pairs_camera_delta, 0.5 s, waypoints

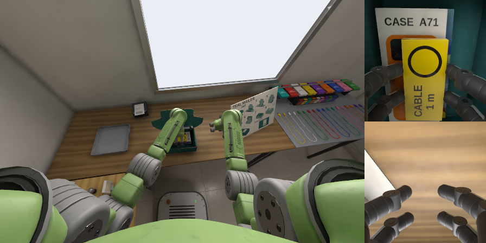R 239 46 851, -4 26 97, -99 8 -6, 30, tips 19 -23 146, 18 23 147, -18 22 146, -18 -23 146. L -24 117 856, -1 58 82, 9 81 -57, 45, tips 18 30 146, 18 -32 147, -18 -32 147, -18 30 147. Base. Camera 832, 0 -57 -82

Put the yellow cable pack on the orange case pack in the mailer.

R: position x=-1 y=+0 z=-1 grip=+1 thumb thumb_x=+0 thumb_y=+0 thumb_z=+0 index index_x=+0 index_y=+0 index_z=+0 middle middle_x=+0 middle_y=+0 middle_z=+0 ring ring_x=+0 ring_y=+0 ring_z=+0 | L: position x=+0 y=+4 z=+5 rotation rx=+0.3 ry=+0.4 rz=-0.3 grip=+2 thumb thumb_x=+0 thumb_y=+1 thumb_z=+0 index index_x=+0 index_y=-1 index_z=+0 middle middle_x=+0 middle_y=-1 middle_z=+0 ring ring_x=+0 ring_y=+1 ring_z=+0 | base forward=+0 left=+0 turn_left=+0.0
